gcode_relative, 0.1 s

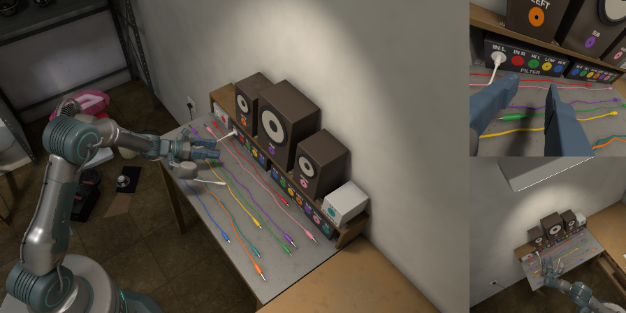R 619 355 80, 92 -15 -36, -11 -98 13, 47. Base. Camera 456 -517 1167, 16 60 -78, 95 -30 -3

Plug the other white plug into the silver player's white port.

G91 G1 X-11.2 Y-23.2 Z-4.2 A0.0 B-0.1 C-5.4 S47.4
